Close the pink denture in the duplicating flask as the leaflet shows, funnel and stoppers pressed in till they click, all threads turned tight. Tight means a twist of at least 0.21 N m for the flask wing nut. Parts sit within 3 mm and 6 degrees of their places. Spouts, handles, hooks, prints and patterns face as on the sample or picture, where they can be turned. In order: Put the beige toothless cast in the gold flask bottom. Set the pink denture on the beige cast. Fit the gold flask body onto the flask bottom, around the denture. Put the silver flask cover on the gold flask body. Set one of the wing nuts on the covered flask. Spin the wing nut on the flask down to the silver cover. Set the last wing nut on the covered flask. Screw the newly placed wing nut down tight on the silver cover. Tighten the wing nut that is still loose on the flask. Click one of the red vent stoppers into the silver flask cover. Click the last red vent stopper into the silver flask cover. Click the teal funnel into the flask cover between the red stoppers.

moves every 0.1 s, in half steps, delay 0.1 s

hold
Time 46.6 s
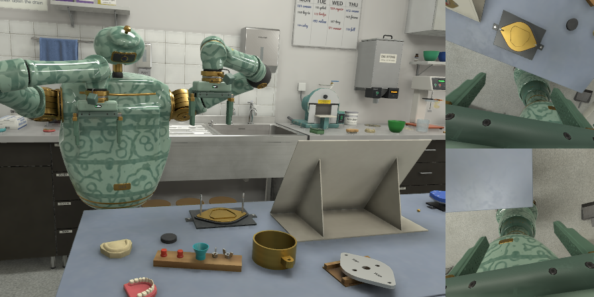C511 R407556523500600500408501461110e350508477 L490538529499600500408499461110e532499587

Le498494502
hold
Re498496500 Le499490504
Re497492503 L498502502e500490502
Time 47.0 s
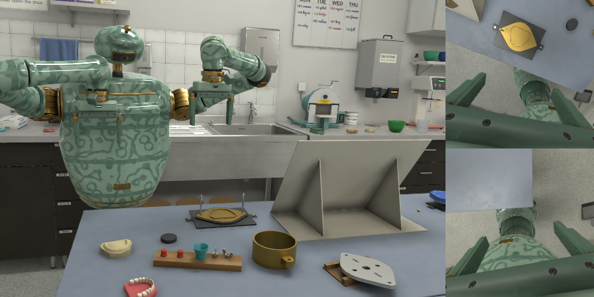C511 R407556523500600501408500461110e350508477 L491538529499600500408499461110e532497587

Re495488503 Le502486502
R498502502e495488503 Le502486502
Re493486506 Le502484502
Re493484506 Le502484502
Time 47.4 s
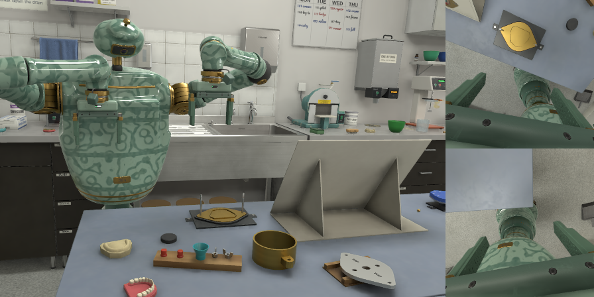C511 R407556523500600501408500461110e349505478 L490538530499600500408499461110e532494588

Re493480506 L500500500e501480504
R500500500e495482505 Le500482502
Re495482505 Le500480502
Re495480505 Le500478502
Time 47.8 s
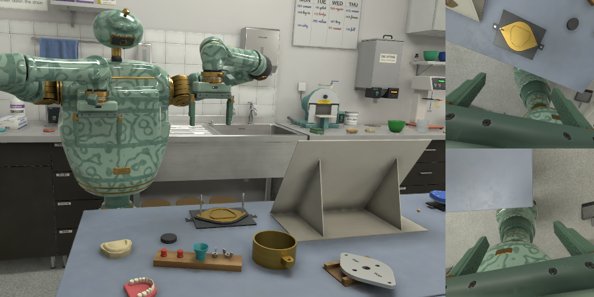C511 R407556523500600500408500461110e348501479 L490538529499600500408499461110e532490588

Re495482505 Le500480502
Re495482505 Le500482502
R500498500e495484505 Le500482502
Re495482505 Le500480502
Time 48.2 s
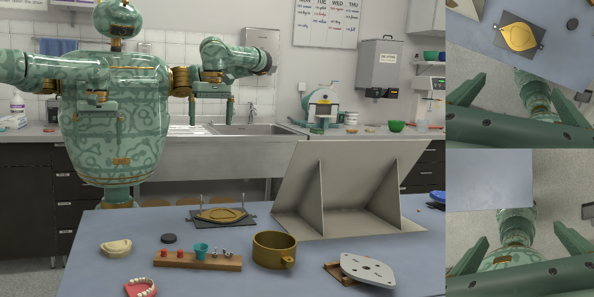C511 R407556523500600500408500461110e347497480 L490538529499600500408499461110e532486589

Re495482507 L500498502e500480502
R500498502e497482505 Le500482502
Re497486505 Le498486502
R500498500
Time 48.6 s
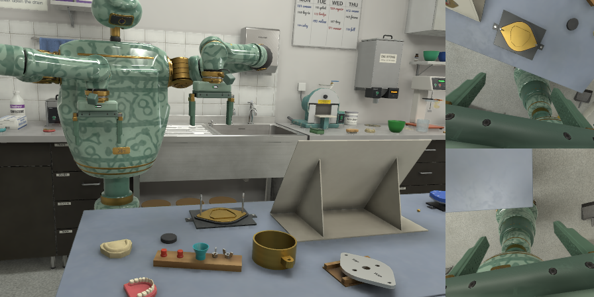C511 R407556523500600500408500460110e347494482 L490538530499600500408499461110e532482589

L500496500
hold
hold
hold
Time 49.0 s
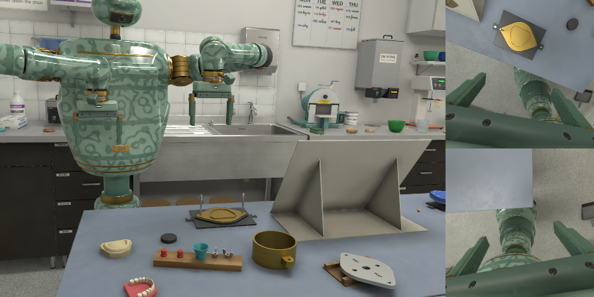C511 R407556523500600500408500461110e347494482 L491538529499600500408499461110e533482589

R502498498500506500488
R510506479500530500500
R519514459500558500500
R528522441500584500500 L500500500
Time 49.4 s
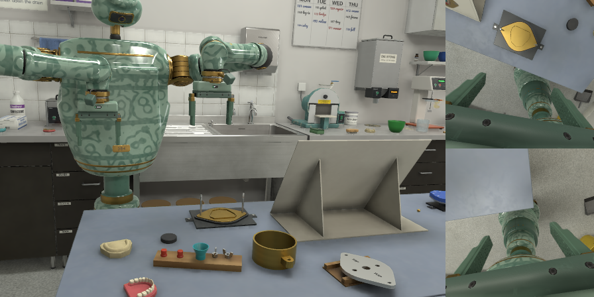C511 R409557518500600500402500481098e346496482 L490538530499600500408499461110e532482589

R535524429500600500500
R536526424500606500500
R538526424500608498500
R538526424498608498500
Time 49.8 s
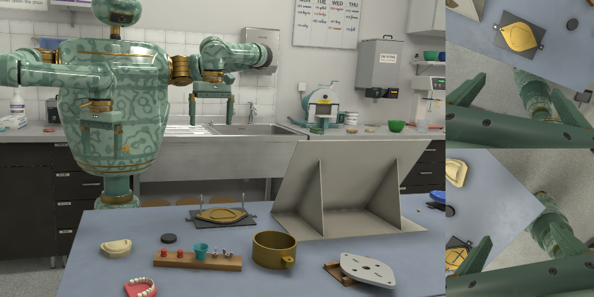C511 R415562505500600501411499545098e346501482 L491538529499600500408499461110e533482589

R538526424498608500500e520542506
R538526424498608500500
R538528422498608498500
R538528422498608498500
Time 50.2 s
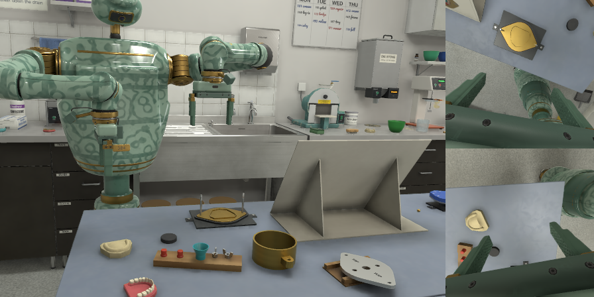C511 R424569486500600501479499598098e351511483 L491538529499600500408499461110e533482589

R538526424498606498500
R538526424498608498500
R538528424498608498500
R537542426500602498500
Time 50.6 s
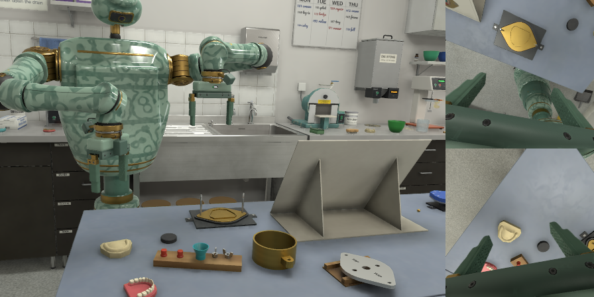C511 R431576470500600501554500584098e360517485 L491538529499600500408499461110e532482589

R534556431500594498500
R526570449498570500500
R517580467496544501500
R511578483496522499500
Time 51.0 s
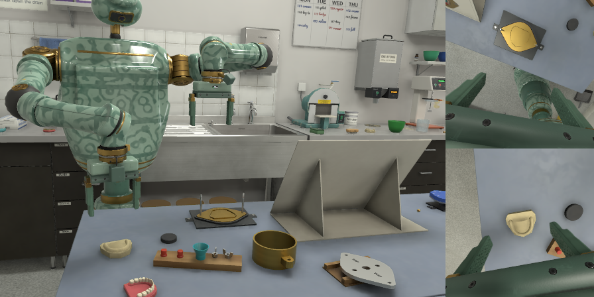C511 R436590459499600501589500546098e372524491 L491538529499600500408499461110e532482589

R505566495
R502538500
hold
hold
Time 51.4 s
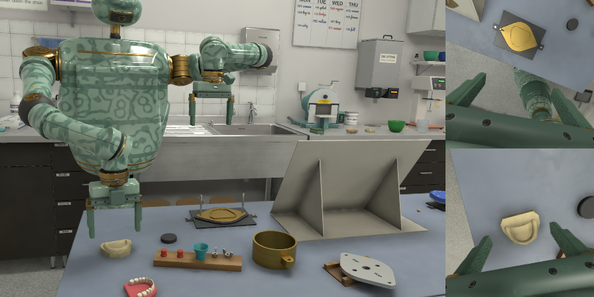C511 R437599459500600500590500543098e375528494 L491538529499600500408499461110e532482589

hold
R500500502
hold
R500508502
R501524506500496500500
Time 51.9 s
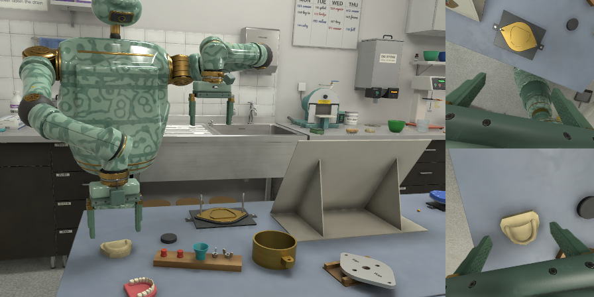C511 R437599459500600500590500543098e375529494 L491538529499600500408499461110e533482589

R501536506500494500500
R501536504
R498530500
R498524502
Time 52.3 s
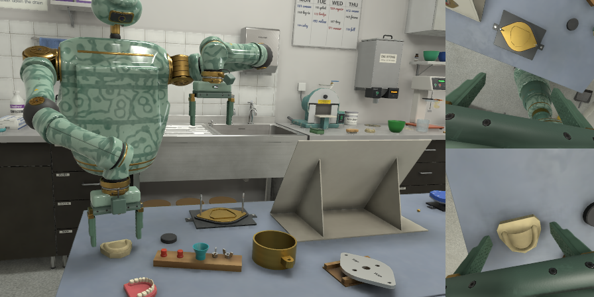C511 R437607460500600500589500545098e378531497 L491538529499600500408499461110e533482589

R500514500
hold
hold
hold
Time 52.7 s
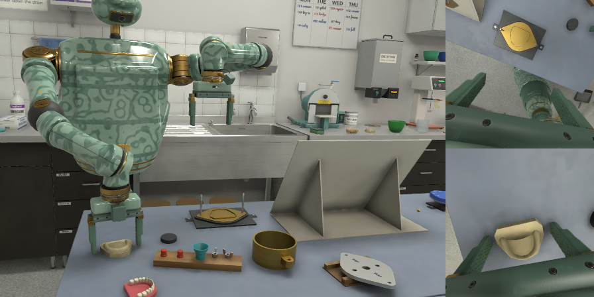C511 R437609460500600500589500545098e379532498 L491538529499600500408499461110e533482589

R498498500500500500470
hold
hold
hold
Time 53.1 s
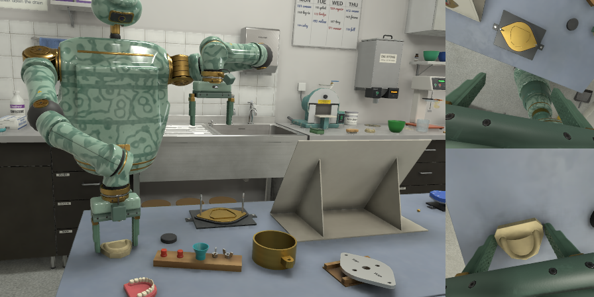C511 R437609460500600500589500545075e379532498 L491538529499600500408499461110e533482589

hold
R500500500500500500492
hold
hold
R500466502
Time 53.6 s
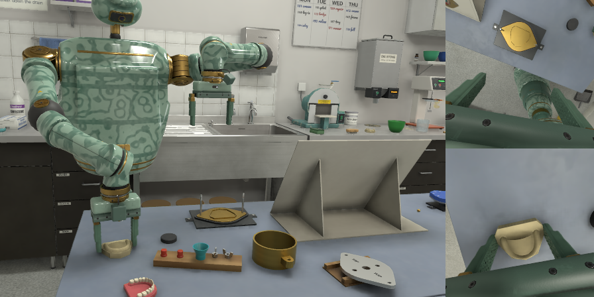C511 R437609460500600500589500545075e379532498 L491538529499600500408499461110e533482589

R498432502
R496410501
R495406503502496500500
R492406510502484500500
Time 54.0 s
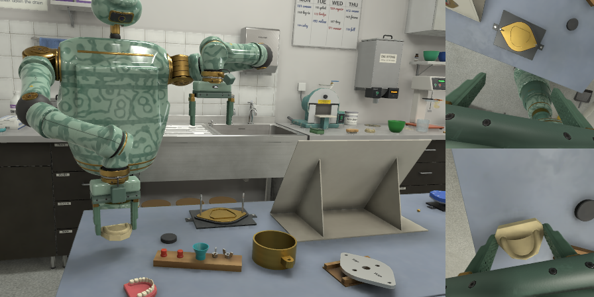C511 R437593460500600500589500546075e372525492 L491538529499600500408499461110e533482589

R482412518500466500500
R466434530500436502500
R453456539500408502500
R446478545502396502500
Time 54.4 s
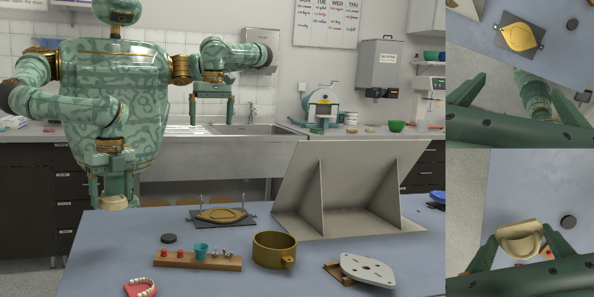C511 R431579465500600499562501579075e361517486 L491538529499600500408499461110e533482589

R445492547502392502500
R445498547500392502500
R445500547500392500500
R445498547502392500500
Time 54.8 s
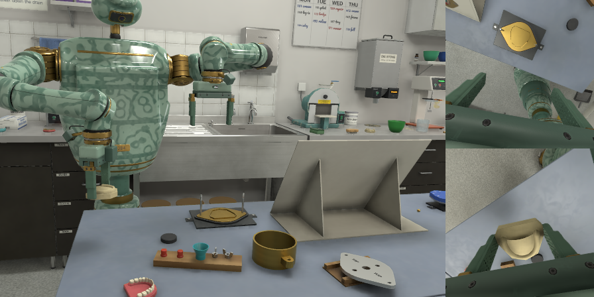C511 R420578474500600499488501599075e348512483 L491538529499600500408499461110e533482589

R445500547502392502500
R447498547500394502500
R449500546500396500500
R457498538502414500500
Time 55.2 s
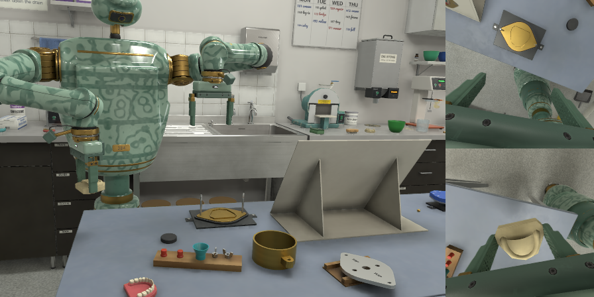C511 R411578483500600499429501570075e340508483 L491538529499600500408499461110e533482589

R467498528502436502500
R483498516500464502500
hold
R500498502500498500500
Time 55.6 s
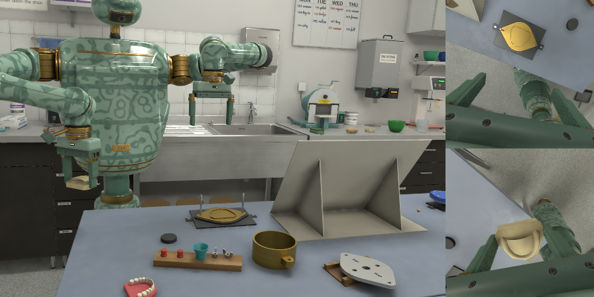C511 R405578488500600500407500537075e335505483 L491538529499600500408499461110e533482589

hold
R498500500 B500500501
B502504511
B504511528
B506516541
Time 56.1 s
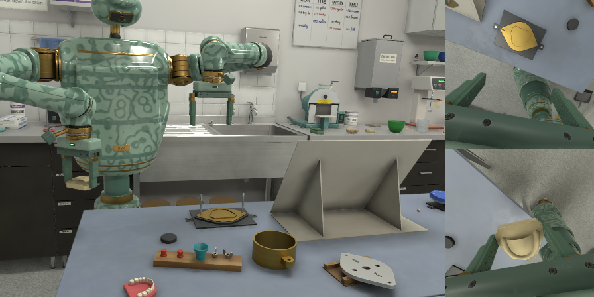C511 R407578488500600500406500535075e340505481 L492537531499600500409500459110e535482594

B506517543
B505513532
B503506517
L489496498 B504505516
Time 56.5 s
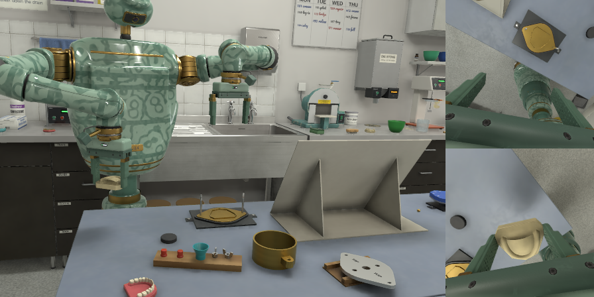C511 R426578490499600500403499525075e356505477 L506538542499600500414499450110e539482606

B508510530
R504498501 B512517546
B514520554
B513518550
